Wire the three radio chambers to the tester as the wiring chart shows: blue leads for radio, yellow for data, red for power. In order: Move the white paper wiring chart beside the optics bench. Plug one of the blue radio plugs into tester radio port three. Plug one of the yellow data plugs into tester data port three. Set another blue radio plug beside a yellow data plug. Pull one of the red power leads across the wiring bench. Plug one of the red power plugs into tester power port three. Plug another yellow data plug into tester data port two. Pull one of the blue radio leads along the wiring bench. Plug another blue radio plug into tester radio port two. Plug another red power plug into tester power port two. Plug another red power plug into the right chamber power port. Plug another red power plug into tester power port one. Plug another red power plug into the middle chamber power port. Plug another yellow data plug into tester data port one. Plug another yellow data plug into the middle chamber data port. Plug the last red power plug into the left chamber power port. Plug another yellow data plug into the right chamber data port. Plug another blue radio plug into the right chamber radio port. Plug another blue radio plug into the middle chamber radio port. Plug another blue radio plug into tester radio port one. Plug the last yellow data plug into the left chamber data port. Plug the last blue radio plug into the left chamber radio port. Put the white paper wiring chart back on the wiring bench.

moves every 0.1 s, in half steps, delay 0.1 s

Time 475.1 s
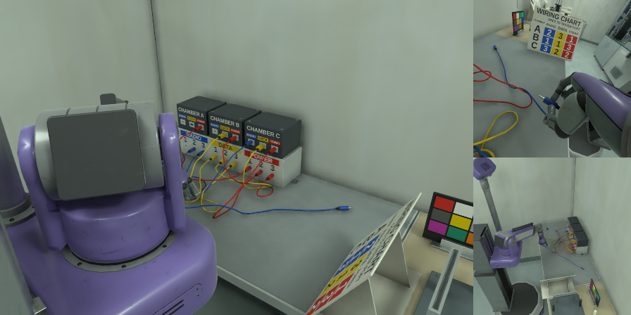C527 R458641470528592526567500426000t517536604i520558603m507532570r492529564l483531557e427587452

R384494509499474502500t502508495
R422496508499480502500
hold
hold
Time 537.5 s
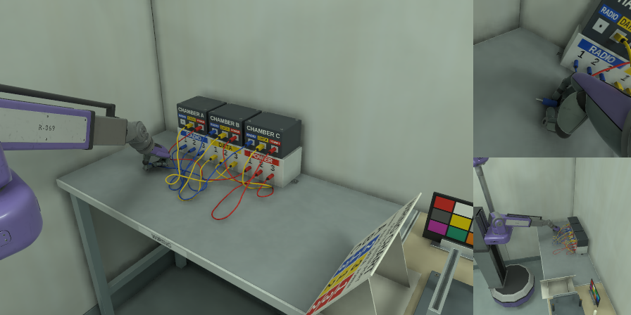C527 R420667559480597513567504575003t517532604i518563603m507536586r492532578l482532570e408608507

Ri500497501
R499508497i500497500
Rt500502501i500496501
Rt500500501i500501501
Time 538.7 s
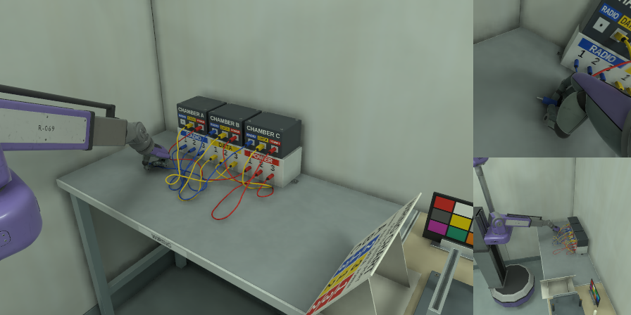C527 R420667559480597513567504575000t518536603i519559603m507533579r492529571l484531562e408608507

R501484498t500507497m500499496r500499496l500500497
R501476498m500499496r500499496l500500498
R501468498t501504498i501495498m500499496r500499496l500500498
R501466498t500503498i500496498m500500497r500500497l500501500
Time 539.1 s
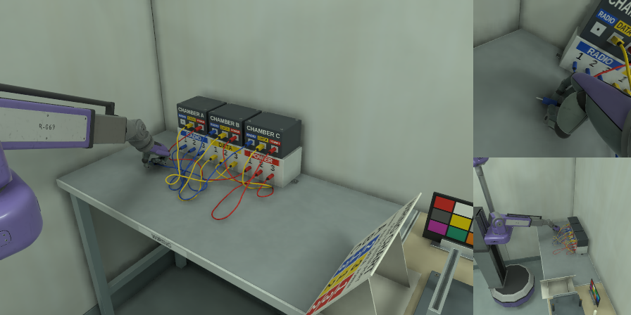C527 R420664559480597513567504574000t518537604i519559604m507532573r492528567l483531558e408605507

R501468498m500501499
R501474498t500503499r499501499l500500502
R501484498m500501501
hold
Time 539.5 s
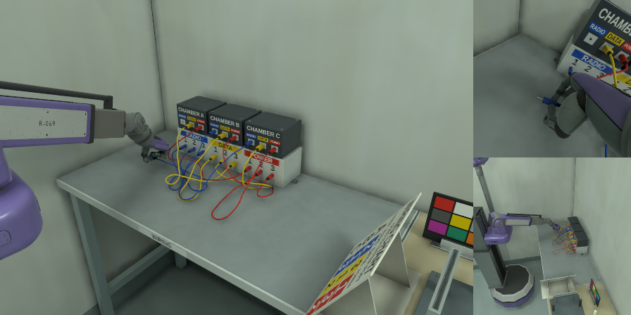C527 R420659559480597513567504574000t518536604i519560604m507533572r492529566l483531558e408601507

R499498497
hold
hold
R492484505503508499500
R482470510503518499500
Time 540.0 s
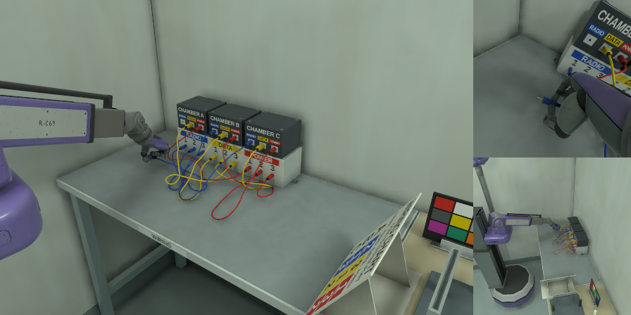C527 R420658559480597514568504573000t518536604i519560604m507533573r492529566l483531558e408600507

R460456523504526498500
R444450534502532497500t500504498m500500501l501500502
R437440546502538497500t500505497i501494497m500500499r500501498l501500501
R443438547502544497500t500506497r500500497l501500500
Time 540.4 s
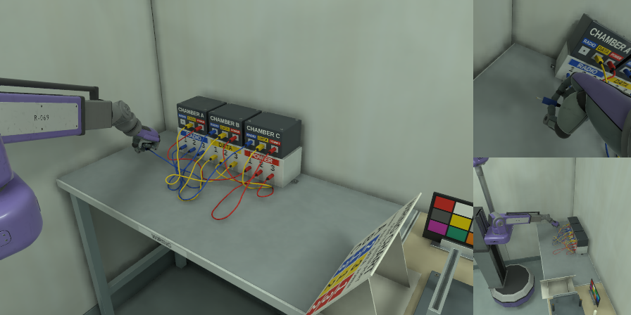C527 R411649565485597519581502558000t517536604i519559604m507533573r492529566l483531559e394593513

R471446539504546498500i502493496m500500498l501500499
R501460524506548499500t501507496i502492495m500500498
R526472511506550501500t501508496
R534474507506552501500r500500498
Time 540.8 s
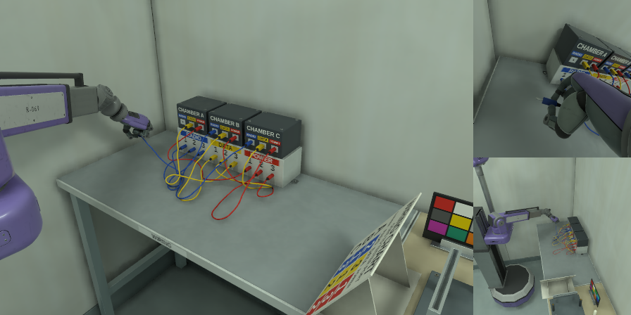C527 R410640572494596526597500525000t517536604i520559604m507533571r492529565l483531557e386587523

R536476503507552500500
R539480501507554500500
R540482499506554499500
R545484500506554499500
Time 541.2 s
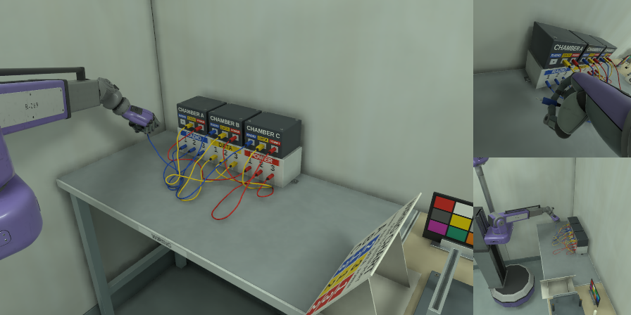C527 R417637572503595531600499494000t517536604i520559604m507533570r492529565l483531557e386585530

R546486498507554497500
R549490497507554497500
R550492498507554497500
R553496502507552497500
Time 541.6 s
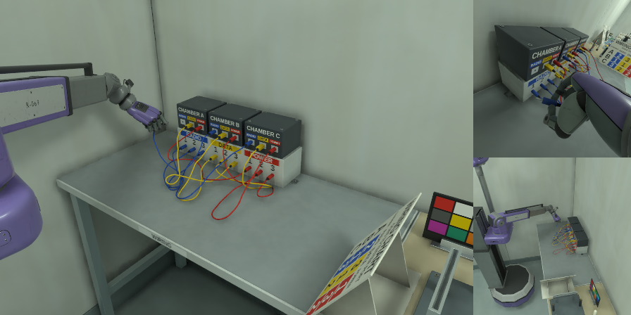C527 R427635572516594532591499459000t517536604i520559604m507533570r492529565l483531557e390584540

R551500505507548497500
R547504508506540499500
R535504508504530498500
R527502505503520499500t502507497i501493497m500500499
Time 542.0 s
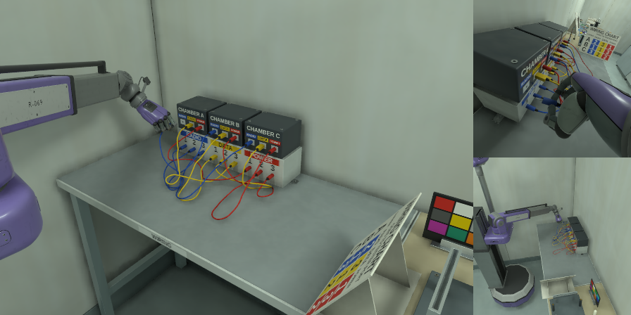C527 R436636574526592530576500435000t517536604i520559604m507533570r492529565l483531557e396586549

R517500503503512499500t502504498i500496498
R511500502t501503498m500500501
R504498500500502500500i500496498m500500502r499501499l501500502
Rm500500503r499501500
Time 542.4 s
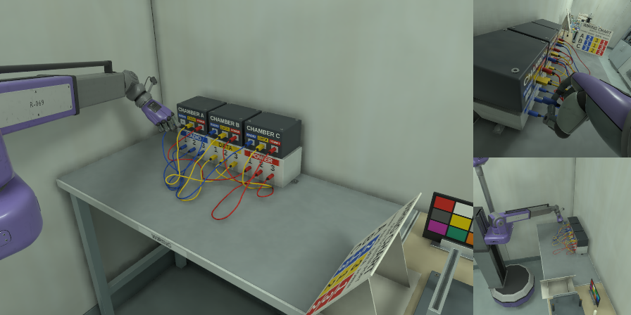C527 R438636574527592529572500431000t518536604i519559604m507533571r492529565l483531557e399586552

Rl501500503
hold
hold
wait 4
R507498504496500502500
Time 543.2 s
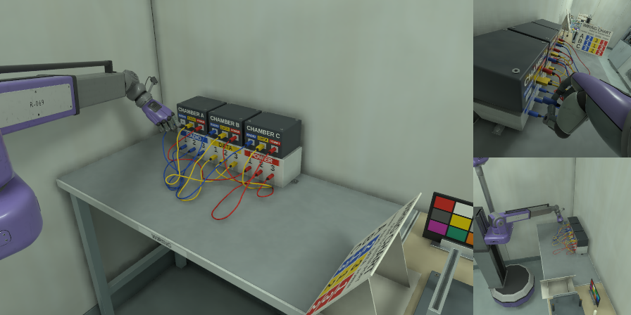C527 R438636574527592529573500431000t518536604i519560604m507533573r492529566l483531559e399586552

R513498510493498507500
R513498513
R509498508
R506498506
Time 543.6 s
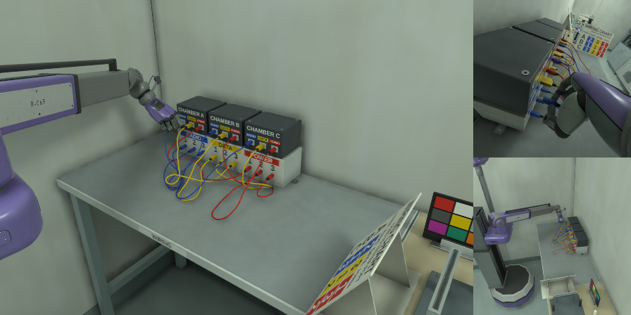C527 R440636577524594526573500432000t518536604i519560604m507533573r492529566l483531559e402585555

hold
R502496501
hold
R501498498
R504498498
hold
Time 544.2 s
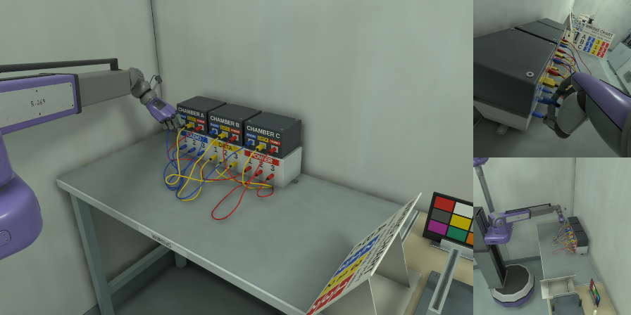C527 R441636577524593526573500432000t518536604i519560604m507533573r492529566l483531559e402585556

R500496500
R499498502
R502498501
hold
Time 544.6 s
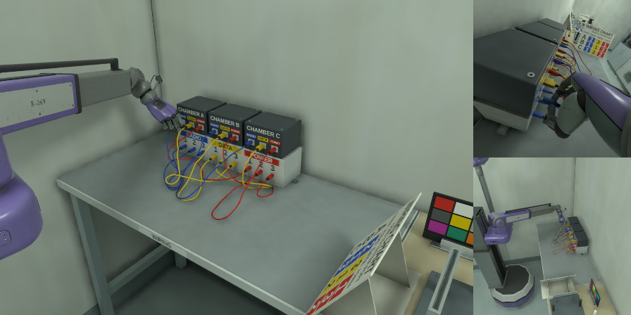C527 R441636578524593526573500432000t518536604i519560604m507533573r492529566l483531559e402585557

hold
hold
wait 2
R500496500t500505498i501493496r500500499
R502494501t500507497i501492495m500500499r500500497l501500500
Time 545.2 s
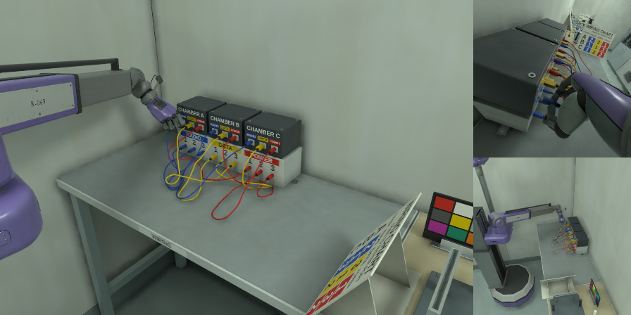C527 R441636578524593526573500432000t518536604i519560604m507533573r492529566l483531559e403585557

R504494505t501507497m500500498
R509496508t501508496i502491495l500500499
R510498511t502510495i502490494
R510498514t502511494i503489493m500500499r500500498
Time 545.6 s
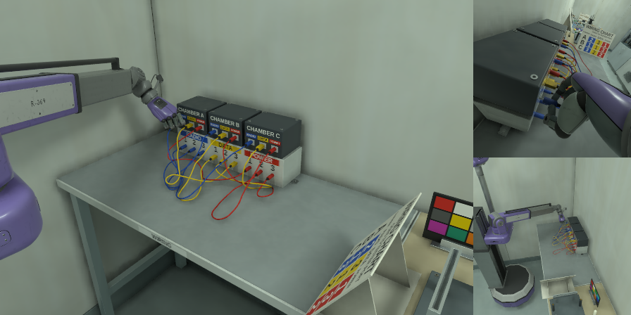C527 R442636579524593526573500432000t517536604i519559604m507533571r492529565l483531557e404585558

R510498514t503512494i503487492
R512498515t503513493i500486491
Rt504514493i498486491
R506500509501498498500t506515492i502486491l501500500
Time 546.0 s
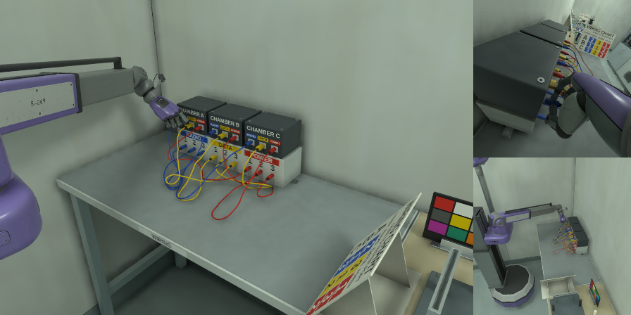C527 R444635581524593526573500432000t514538603i520558603m507533570r492529564l483531557e405585560

R502500504505492496500
R502500501509486494500
R502502501509484494500
R502502501506486494500
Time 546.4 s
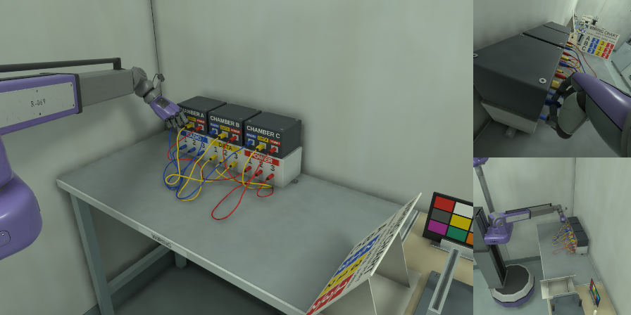C527 R444635581526591532577500437000t515538603i519558603m507533570r492529564l483531557e403586556

hold
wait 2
R502500501t503508496i502492496
R500500500t500500501i500499500r500500501
R499498497t500499500i500501500r500500501
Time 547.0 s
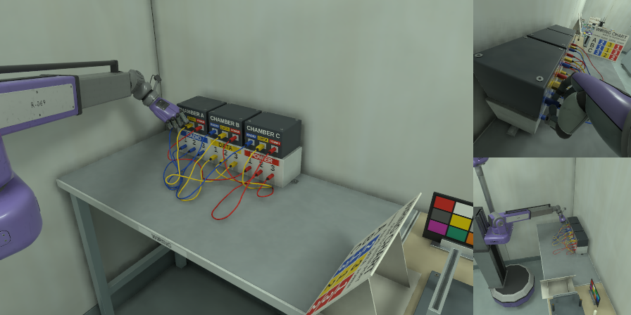C527 R444635581526590534580500439000t515537604i519560604m507533570r492529565l483531557e403586554

R499498497r500500499
R499494494t501499499r500500499
R495488492t500498500i499500500
R492474486t500495500i499504501m500500501r500500501l500500501
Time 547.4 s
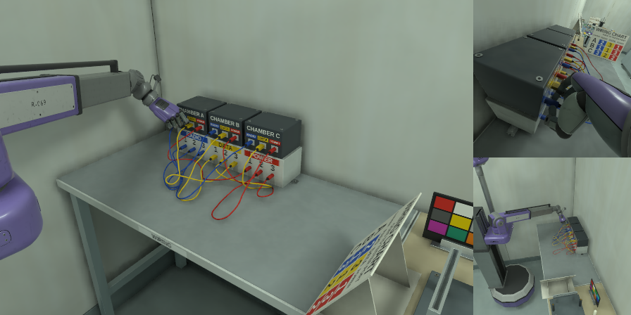C527 R443635581526590534580500439000t516535604i519561604m507533570r493529565l483531557e402586553

R487460480t501493501i499506501m500500503r499500503l500499505
R485454472501500498500t501496501m500500508r499501509l500501508
R483454463504500498500t502499500i500502500m500501509l500501506
R480452452m499503509r499501506l500502508
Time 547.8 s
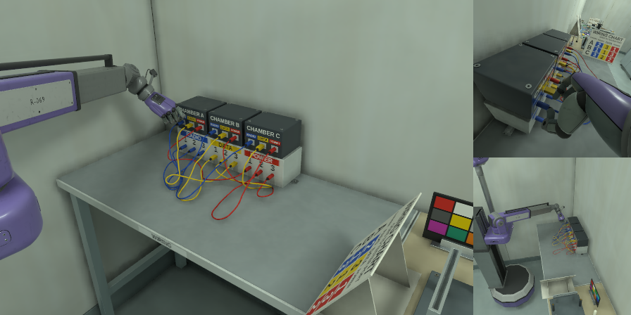C527 R441627576526590535580500440005t517529604i518567605m507533578r492530573l482531564e399579548

R478450449504500498500i500499500m499503509r500501503
R481460455r500501503l500501505
R487472468m500501503r500501502
R493486484m500501501l500501502
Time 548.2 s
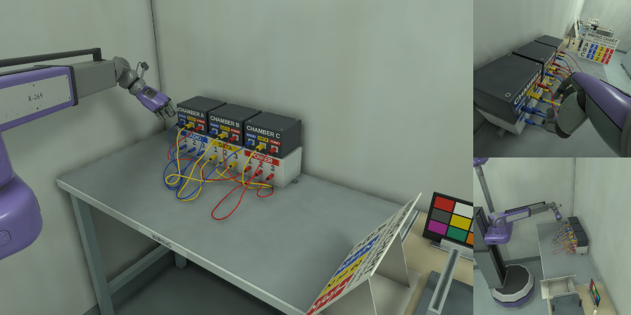C527 R437619568527589536580500440006t518530604i518566605m506535586r492531578l482532569e396573539

Rm500501501
hold
R501498498l500500501
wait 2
R513490480501500503500t500498500i500502500
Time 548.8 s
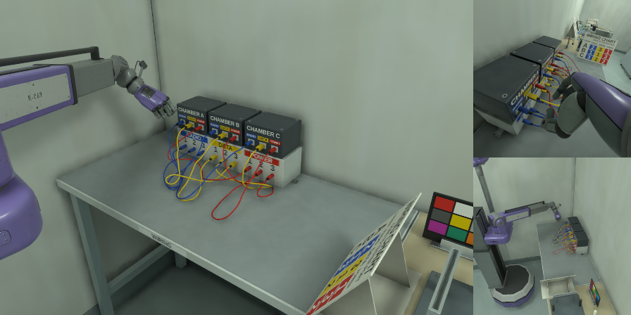C527 R437619568527589536580500440006t518530604i518566605m506536587r491531578l482532570e395572539

R528484458499500506500t499494501i499505500
R550476430499500509500t499491502i499508500
R565472413498500511500t499491502i499510500
R573470404498500511500t499491502i499509501
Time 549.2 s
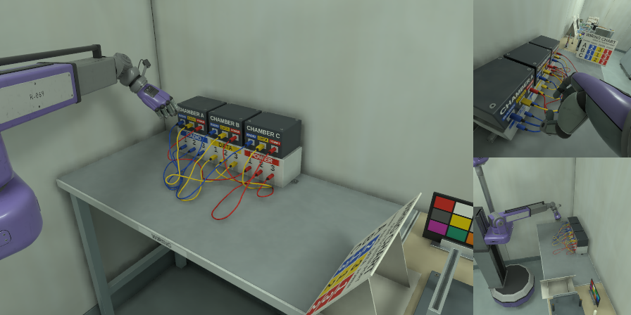C527 R443616559523590536580503440017t517523605i517573605m506536587r491531578l482532570e404568528

R573472404496500510500
R576476404496500510500
R576476404498500508500
R579476403498500508500
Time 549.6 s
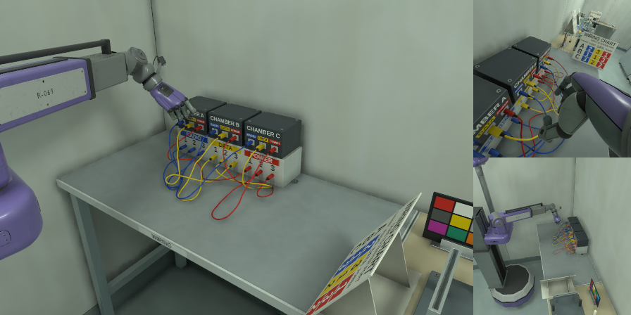C527 R457611541517592534580508440027t516516607i516580606m506536587r491531578l482532570e418561511

R578476405498500508500
R579478406496500507500
R579478406496500507500
R580478404499500506500
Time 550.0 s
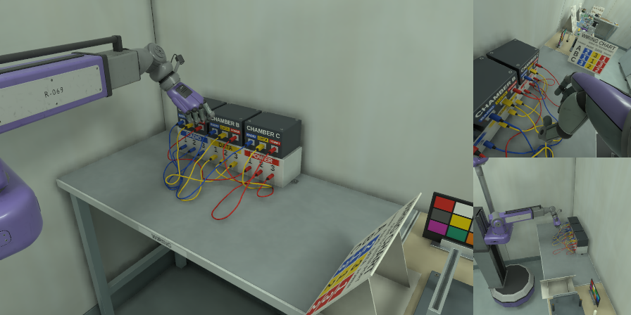C527 R473607520511594533579512440027t516516607i516580606m506536587r491531578l482532570e432557495

R578480405499500506500
R579480403499500506500
R579480406496500507500
R579480406498500508500
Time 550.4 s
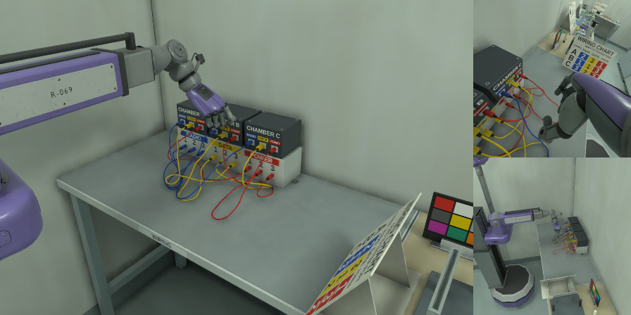C527 R486604504506594532579515440027t516516607i516580606m506536587r491531578l482532570e445552480

R579482406497500505500
R579482406497500505500
R579482406497500505500
R579482406499500506500
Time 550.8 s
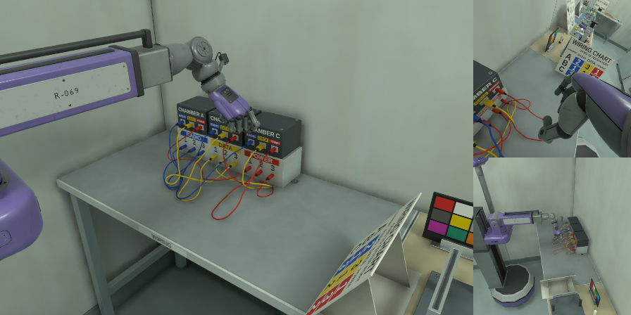C527 R501600486502595531578518441027t516516607i516580606m506536587r491531578l482532570e460549465

R579484406499500506500
R579484406499500506500
R579484406497498505500
R579484406496498507500
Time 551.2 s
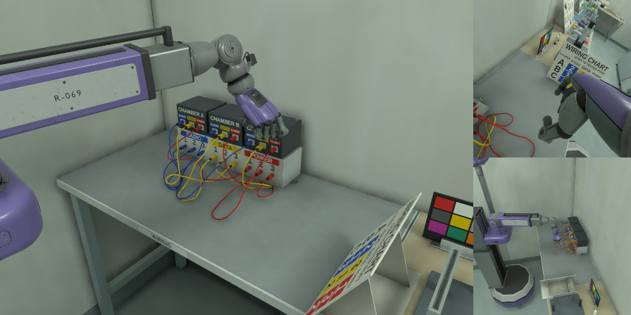C527 R516597468497595530578521441027t516516607i516580606m506536587r491531578l482532570e475545451

R578486407498500508500
R581486407498500508500
R581486407497500505500
R579486406497498505500
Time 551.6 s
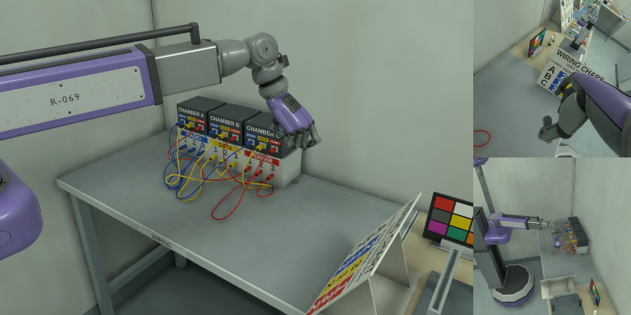C527 R532595449491595529577525441027t516516607i516580606m506536587r491531578l482532570e491542437

R579488406497498505500
R579490406498498508500
R578492407498500508500
R579494406498500508500
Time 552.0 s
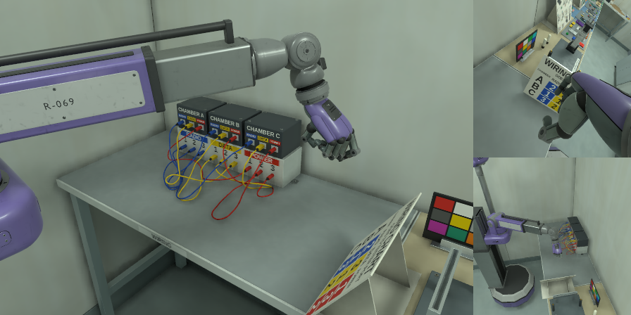C527 R547593431486595527577528442027t516516607i516580606m506536587r491531578l482532570e508540423

R580496408498498508500
R580498408498498508500
R581502407498498508500
R579510406496498510500
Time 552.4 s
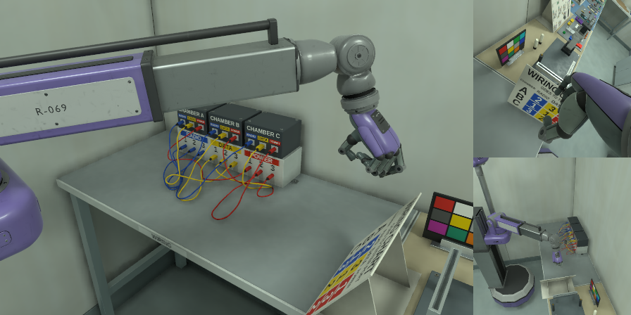C527 R562592413480594526575532443027t516516607i516580606m506536587r491531578l482532570e527539408

R576520411495496511500
R560528429495496511500
R541530452496498510500
R519520477
